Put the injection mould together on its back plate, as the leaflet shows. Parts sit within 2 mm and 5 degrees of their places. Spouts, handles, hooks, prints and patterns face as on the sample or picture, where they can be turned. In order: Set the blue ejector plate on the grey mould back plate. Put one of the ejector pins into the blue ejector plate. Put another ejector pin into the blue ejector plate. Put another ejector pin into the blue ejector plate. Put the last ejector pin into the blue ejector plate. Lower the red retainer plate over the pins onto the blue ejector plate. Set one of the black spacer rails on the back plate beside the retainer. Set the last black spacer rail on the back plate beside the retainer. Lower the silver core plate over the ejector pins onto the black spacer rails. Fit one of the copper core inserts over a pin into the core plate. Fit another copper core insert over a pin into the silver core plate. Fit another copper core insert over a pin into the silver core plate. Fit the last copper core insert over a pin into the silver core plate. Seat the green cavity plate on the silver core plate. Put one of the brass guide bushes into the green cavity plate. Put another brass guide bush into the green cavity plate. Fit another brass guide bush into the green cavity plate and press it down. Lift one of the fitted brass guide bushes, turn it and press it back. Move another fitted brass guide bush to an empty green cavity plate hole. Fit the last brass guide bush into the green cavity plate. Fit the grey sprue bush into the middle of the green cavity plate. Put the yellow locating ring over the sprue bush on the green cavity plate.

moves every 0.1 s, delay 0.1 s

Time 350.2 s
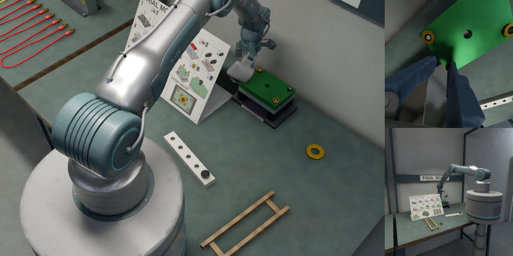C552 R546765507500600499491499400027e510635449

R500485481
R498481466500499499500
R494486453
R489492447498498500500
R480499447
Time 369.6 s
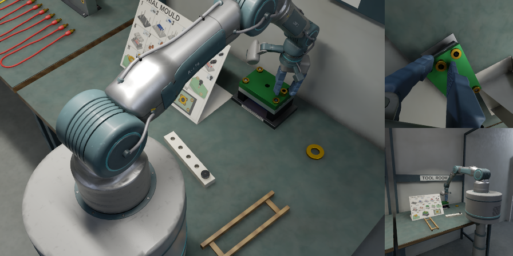C552 R571764490490599500401490495034e528638437

R500499496500480499500
R500499496500480499500
R500498496500480500500
R500498496500480500500
R500499496500480500500
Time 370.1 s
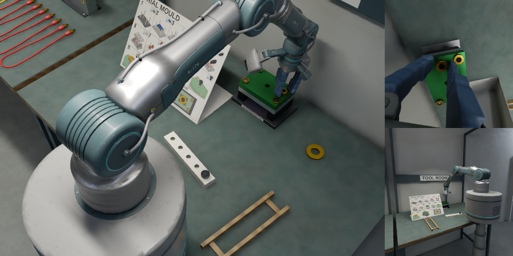C552 R572764489491599496408490461034e527639437

R500498496500480500500
R500499496499480500500
R501498496500479500500
R501499497500479500500
R502498497500480499500
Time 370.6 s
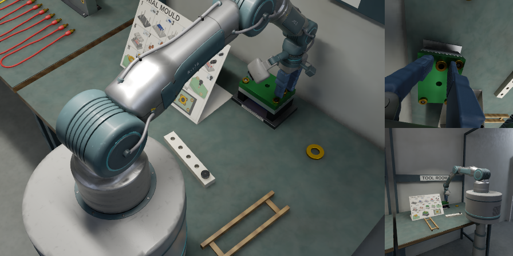C552 R573764488493599493429490431034e527639438

R502499497500480499500
R502498497500480500500
R501498497500480500500
R502499497500480500500
R502498498500480500500
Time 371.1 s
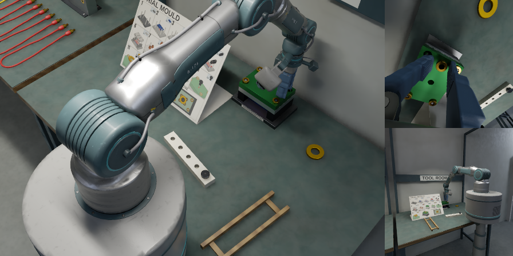C552 R574764487496599491461490409034e527639438

R502499497500480500500
R502498498500480499500
R502499498500479499500
R502498499500479500500
R502499499500480500500
